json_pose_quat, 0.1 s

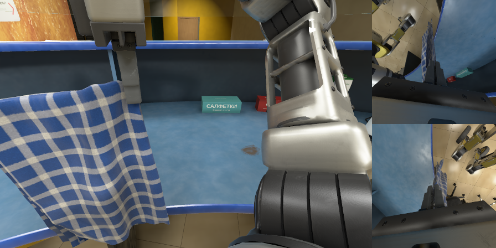R 296 -224 335, 11 -9 -99, -76 63 -14, 4. L 433 -60 335, -18 -46 -87, 76 -63 18, 2. Camera 93 -74 408, 52 -72 -46, -81 -58 0
{"right": {"position": [0.296, -0.224, 0.335], "rotation": [0.030, -0.423, 0.903, -0.064], "gripper": 0.004}, "left": {"position": [0.433, -0.060, 0.335], "rotation": [0.181, 0.884, 0.390, -0.183], "gripper": 0.002}}

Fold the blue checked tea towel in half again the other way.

{"right": {"gripper": 0.006}, "left": {"gripper": 0.000}}
